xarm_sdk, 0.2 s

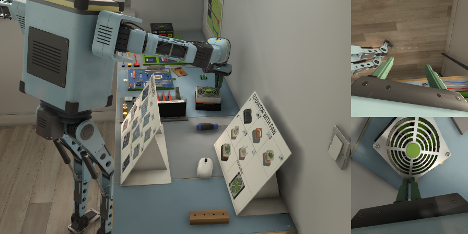R 553 -421 77, 0 0 -100, -13 99 0, 8. L 241 419 263, 0 1 -100, 91 41 1, 82. Base. Camera -1086 -1296 1021, 70 49 -53, 58 -81 2
right.set_servo_cartesian([552.8, -420.8, 76.6, 180.0, 0.0, -172.4])
right.set_gripper_position(61)
left.set_servo_cartesian([240.5, 419.3, 263.0, 179.5, -0.6, 114.0])
left.set_gripper_position(635)
base.move(0.0, 0.0, 0.0)

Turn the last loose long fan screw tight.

right.set_servo_cartesian([553.7, -421.6, 76.6, 180.0, 0.0, -156.3])
right.set_gripper_position(177)
left.set_servo_cartesian([240.8, 419.2, 263.0, 179.5, -0.6, 114.0])
